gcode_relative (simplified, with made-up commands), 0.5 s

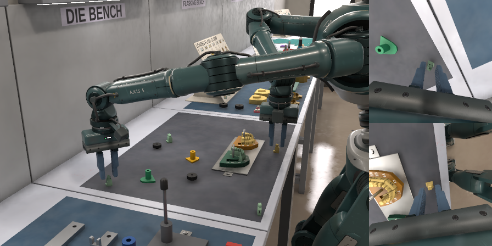R 238 22 898, -1 0 -100, -100 -4 1, 22. L 619 387 899, 0 0 -100, 69 72 0, 22. Base. Camera 100 1180 1355, 34 -88 -33, -93 -36 -1

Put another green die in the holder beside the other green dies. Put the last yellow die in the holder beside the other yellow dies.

T1 G91 G1 X-0.2 Y-0.2 Z-2.5
T2 G91 G1 X-0.2 Y-0.1 Z-3.1
